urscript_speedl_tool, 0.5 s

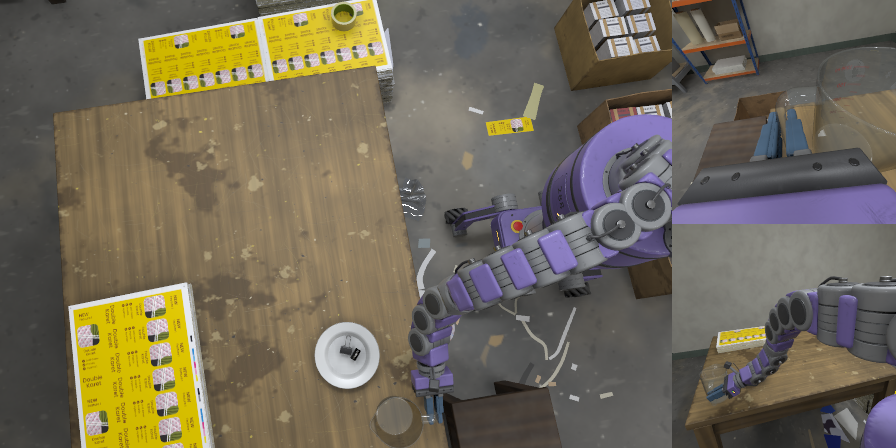R 245 1471 -179, 9 40 -91, -99 -5 -13, 12. Base. Camera 1561, 0 98 21, 100 0 0

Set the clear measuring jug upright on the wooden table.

speedl(in_tool([-0.007, 0.000, 0.003, 0.00, 0.00, -0.01]), a=5)
rq_move(255)
set_base([0.000, 0.000, 0.000])
